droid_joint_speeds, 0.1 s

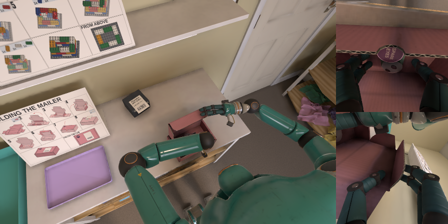R joints 28 45 -22 110 116 -38 -79, 461 -63 191, 30 95 -7, -26 15 95, 32, tips 0 -23 145, 12 29 147, -12 22 146. L joints 79 32 -82 113 50 -85 12, 405 7 21, 35 -1 -94, -3 100 -3, 90, tips 0 53 146, 12 -55 146, -12 -52 147. Torso joints 474. Base. Camera 169 238 891, 45 -19 -87, -41 -91 -1

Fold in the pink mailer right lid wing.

[-0.23, 0.16, 0.36, -0.14, 0.48, -0.43, -0.28, 0.54, 0.000, 0.000, 0.000, 0.000, -0.026, -0.001, 0.000, 0.000, 0.000, 0.01, 0.00, 0.00, 0.01, 0.00, -0.02, 0.01, 0.29, 0.000, 0.000, 0.000, 0.000, 0.000, 0.000, 0.000, 0.000, 0.000, -0.002, 0.000, 0.000, 0.00]
